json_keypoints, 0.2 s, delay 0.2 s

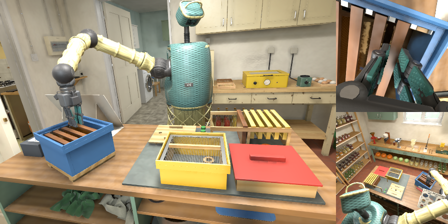R 741 -552 183, 0 0 -100, -87 50 0, 19. Base. Camera 1518 -20 497, -94 -10 -34, -8 99 -7
{"arm": {"points": [741.4, -551.3, 303.3, 757.9, -561.8, 183.3, 723.8, -542.0, 183.4]}, "base": [0.0, 0.0, 0.000]}

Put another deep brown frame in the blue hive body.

{"arm": {"points": [740.8, -551.4, 291.5, 764.2, -565.4, 171.5, 716.9, -538.0, 171.6]}}
